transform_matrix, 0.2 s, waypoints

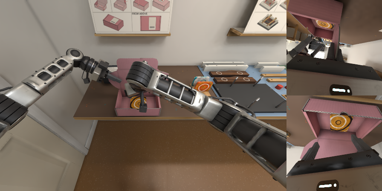R 472 7 126, 53 -2 -85, -26 95 -19, 104. L 555 124 133, 1 -82 -57, 100 1 1, 3. Base. Head 0 47. Camera 120 0 481, 68 0 -73, 0 -100 0
right matrix: -0.803 -0.264 0.534 0.472 -0.323 0.946 -0.018 0.007 -0.500 -0.187 -0.845 0.126; gripper: 0.104
left matrix: 0.003 1.000 0.012 0.555 0.574 0.008 -0.819 0.124 -0.819 0.009 -0.574 0.133; gripper: 0.003
base: 0.000 0.000 0.000
head: 0.000 0.820

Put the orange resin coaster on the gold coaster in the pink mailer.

right matrix: -0.424 -0.679 0.599 0.464 -0.858 0.513 -0.026 -0.092 -0.290 -0.525 -0.800 0.146; gripper: 0.107
left matrix: 0.004 1.000 0.012 0.555 0.575 0.007 -0.818 0.124 -0.818 0.010 -0.575 0.132; gripper: 0.000
head: -0.014 0.806
